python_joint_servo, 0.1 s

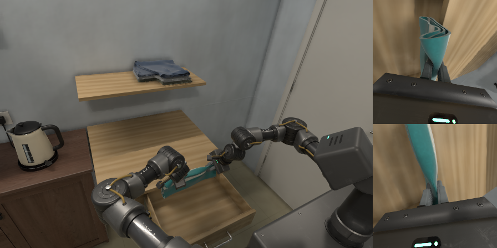R joints 90 21 -96 102 -66 -28 -106, 606 -73 871, 50 21 -84, 86 -1 50, 13. L joints 83 28 -85 105 -69 -30 65, 605 112 870, 49 -24 -84, 86 0 50, 13. Torso joints 659. Base. Camera 6 422 1623, 73 -41 -54, -45 -89 7
right.servo_j([1.576, 0.358, -1.670, 1.782, -1.155, -0.492, -1.853])
right.gripper.move(0.013)
left.servo_j([1.446, 0.493, -1.477, 1.824, -1.212, -0.519, 1.127])
left.gripper.move(0.013)
torso.move(0.659)
base.move(0.000, 0.000, 0.000)

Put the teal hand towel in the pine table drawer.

right.servo_j([1.543, 0.359, -1.683, 1.763, -1.122, -0.513, -1.884])
right.gripper.move(0.006)
left.servo_j([1.417, 0.493, -1.493, 1.808, -1.174, -0.540, 1.095])
left.gripper.move(0.007)
